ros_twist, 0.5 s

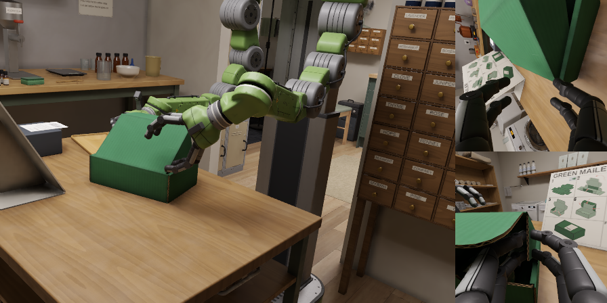R 648 -122 969, 89 45 -10, 44 -90 -3, 0, tips 18 -8 145, 18 5 143, -18 6 144, -18 -7 145. L 692 109 996, 28 -74 -61, -21 58 -79, 69, tips 19 43 146, 18 -42 147, -18 -42 146, -18 43 146. Base. Camera 1289 774 1277, -75 -60 -30, -64 76 9

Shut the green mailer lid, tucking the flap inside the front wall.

right_twist: {linear: {x: -0.001, y: 0.000, z: 0.001}, angular: {x: 0.00, y: 0.00, z: 0.00}}
right_gripper: {position: 0.000}
right_thumb: {thumb_x: 0.000, thumb_y: 0.000, thumb_z: 0.000}
right_index: {index_x: 0.000, index_y: 0.000, index_z: 0.000}
right_middle: {middle_x: 0.000, middle_y: 0.000, middle_z: 0.000}
right_ring: {ring_x: 0.000, ring_y: 0.000, ring_z: 0.000}
left_twist: {linear: {x: -0.118, y: -0.003, z: -0.001}, angular: {x: 0.00, y: 0.01, z: 0.49}}
left_gripper: {position: 0.070}
left_thumb: {thumb_x: 0.000, thumb_y: 0.000, thumb_z: 0.000}
left_index: {index_x: 0.000, index_y: 0.000, index_z: 0.000}
left_middle: {middle_x: 0.000, middle_y: 0.000, middle_z: 0.000}
left_ring: {ring_x: 0.000, ring_y: 0.000, ring_z: 0.000}
cmd_vel: {linear: {x: 0.000, y: 0.000}, angular: {z: 0.000}}
